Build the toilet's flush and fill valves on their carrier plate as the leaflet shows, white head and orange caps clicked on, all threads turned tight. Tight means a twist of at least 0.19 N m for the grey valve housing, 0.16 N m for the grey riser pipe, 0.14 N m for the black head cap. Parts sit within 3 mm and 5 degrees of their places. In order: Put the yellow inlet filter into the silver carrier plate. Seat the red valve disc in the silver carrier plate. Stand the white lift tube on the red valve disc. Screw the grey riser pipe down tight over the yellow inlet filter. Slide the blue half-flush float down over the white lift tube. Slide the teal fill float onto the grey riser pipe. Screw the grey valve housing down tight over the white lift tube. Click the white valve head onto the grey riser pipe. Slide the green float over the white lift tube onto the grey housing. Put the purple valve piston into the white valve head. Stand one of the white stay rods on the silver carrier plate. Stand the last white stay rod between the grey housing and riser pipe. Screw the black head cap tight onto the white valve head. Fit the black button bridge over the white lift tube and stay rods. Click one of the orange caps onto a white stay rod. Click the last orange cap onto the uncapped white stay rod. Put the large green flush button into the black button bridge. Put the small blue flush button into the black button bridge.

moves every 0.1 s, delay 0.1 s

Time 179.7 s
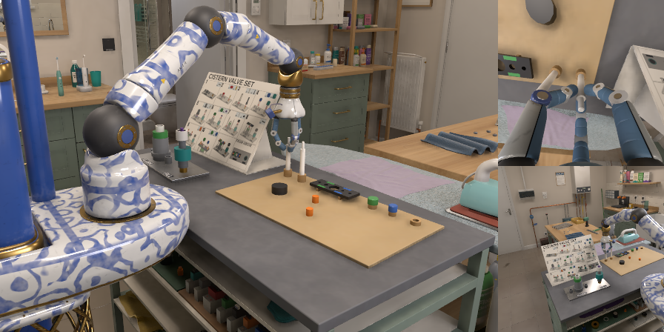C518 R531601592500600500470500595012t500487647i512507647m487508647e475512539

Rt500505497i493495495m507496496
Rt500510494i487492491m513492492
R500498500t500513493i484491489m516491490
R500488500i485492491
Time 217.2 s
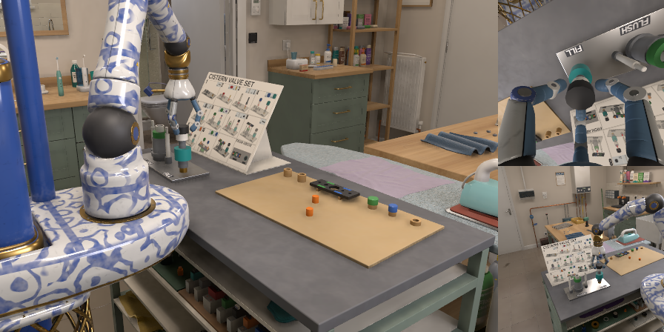C518 R450588600501600499518501598051t500466646i528517646m471516646e437488528

R501499499500444500500
R500500500500444500500e506500500
R500500500499443500500
R499500500499445500500m499501500
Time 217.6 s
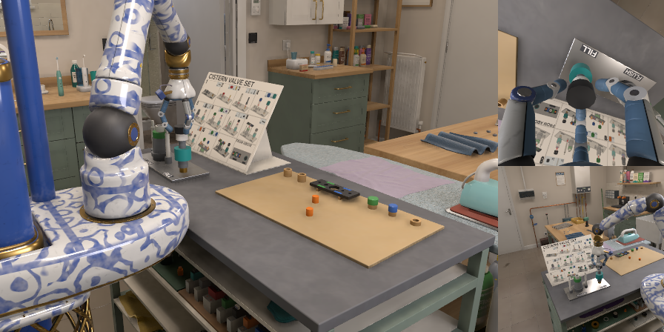C518 R451588599500600499441501581051t500466646i529517646m471516646e441488528

R501500500500453500500
R500500500500464500500t500501500i498499500m502499500
R500500500500479500500t500503500i496498500m504498500
hold
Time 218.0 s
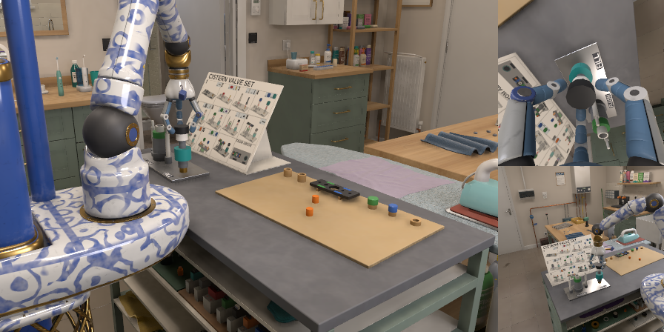C518 R451588600500600499403501524051t500467646i529517646m471517646e444488527

R501500500500501500500t500503501i497498501m504498501
Rt500503501i497498501m504498501
Rt500504500i496498500m504497500
Rt500501500i500500499m505497500
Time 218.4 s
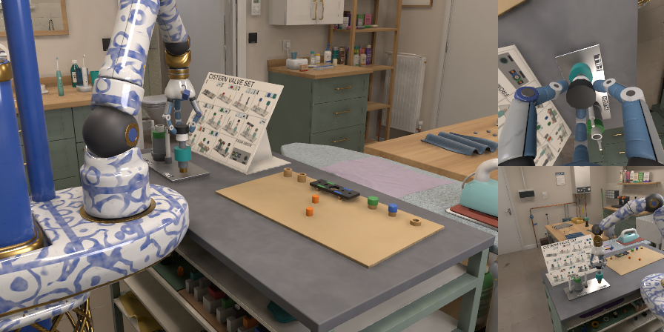C518 R451588600500600499402500519043t500470647i526515647m475515647e444489527

Rt500508497i489494495m511494495
Rt500516494i479488491m520488490
R500500499500502500500t500516494i479488491
R500500499500513500500t500518493i478488490m521487489
R500500500500526500500t500516494i481489491m519489490
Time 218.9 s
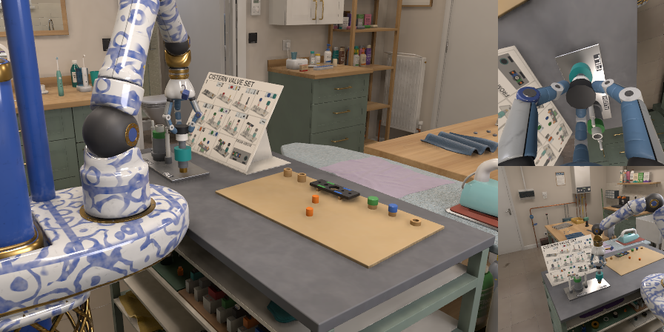C518 R451588600500600499403500522038t500472646i523513646m478513646e444488527

R500500500500538500500i480488491m520489490
R500500499500547500500t500519492i478487489m522487488
R500500499500551500500t500521491i475486487m524486486
R500500500500552500500t500522490i474485485m525485485
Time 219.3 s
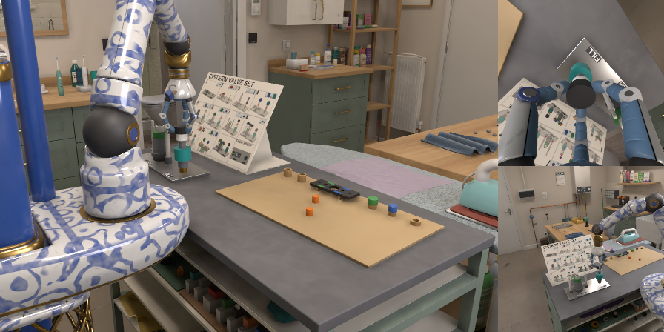C518 R451588600500600499431501573038t500472646i523513646m478513646e442488528

R499500500500552500500
R499500500500552500500i475485486
R499500500500552500500
R499500500500551500500
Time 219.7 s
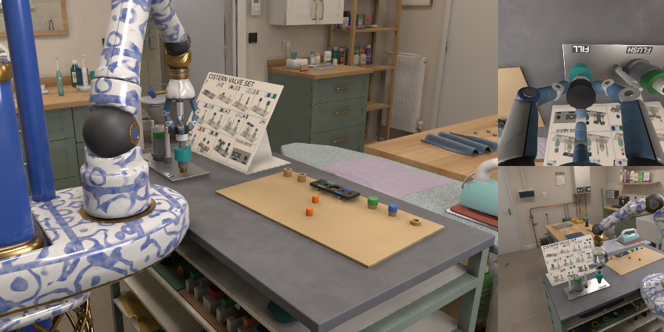C518 R451588600500600499510501600037t500472646i523513646m478513646e438488528

R499500500500551500500e488501502
R499500500500552500500
R499500500500552500500
R499501500500551500500
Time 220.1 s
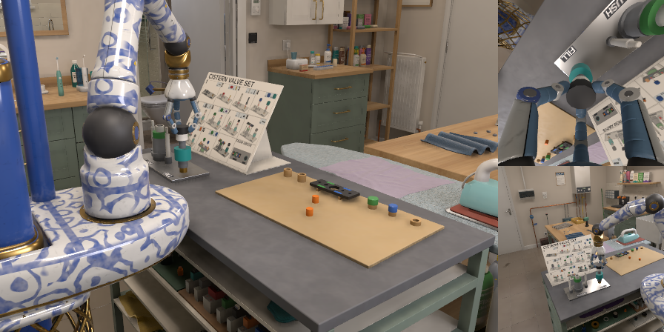C518 R451588599501600499569500573037t500472646i523513646m478513646e434488529

R499501500500552501500
R499500501500552501500
R499501501500551500500
R499501501500550500500
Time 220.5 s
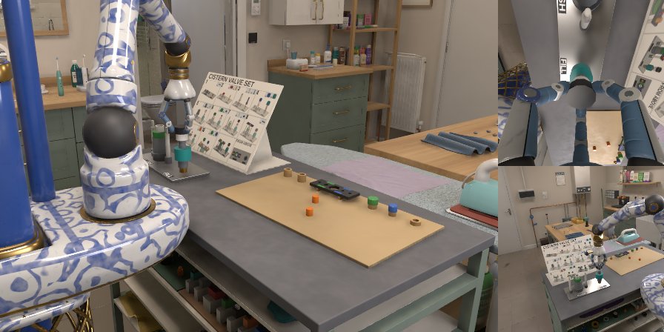C518 R451588599501600499600500506037t500473646i523513646m478513646e431489530

R499501501501543500500
R499501501501535500500
R499501501500528500500
R500501501500524501500i473487486m523482486
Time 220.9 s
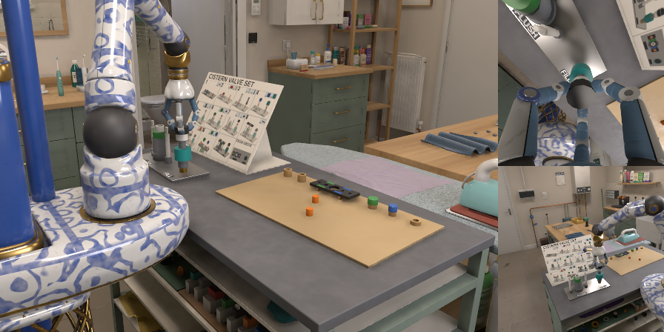C518 R451588599501600499586498449037t500473646i525511646m480515646e428489530

R500501501501522501500
R500501501501521500500t500520491i471489486m521479486
R500501501500516500500
R500501501500510500500i471491485m520478486
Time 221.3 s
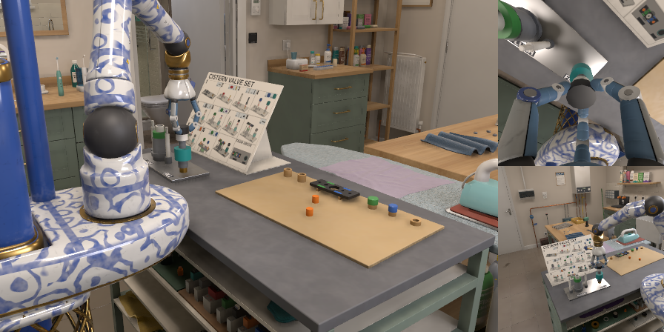C518 R451588599501600499567499425037t500474646i525510646m480516646e426489531

R500501501500508500500
R500500500500498500500i470492485m520477486
hold
hold
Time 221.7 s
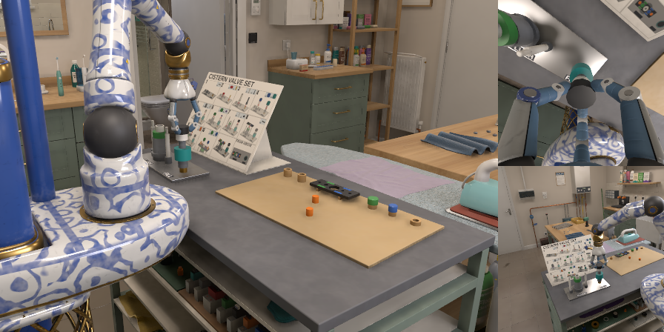C518 R451588599501600498564498423037t500473646i524511646m479515646e426490531

hold
hold
Rt500511496i484494494m513489494
R500500500500501500500t500501500i498499500m502499500
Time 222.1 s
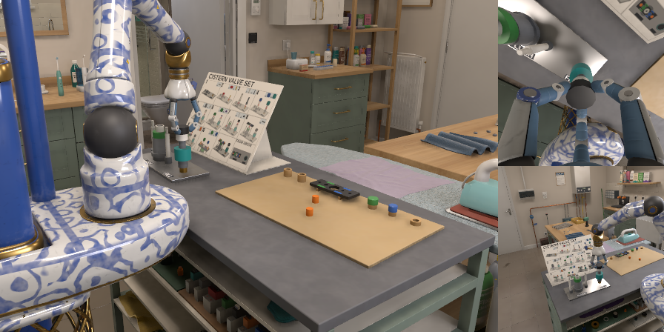C518 R451588599500600498565498424037t500473646i523512646m478514646e426490531

R500500500500502500500t500499500i501500500m499500500
R500500500501503500500t500499500i501501500m499500500
Rt500498499i501501499m499500499
Rt500498500i501501500m498500500
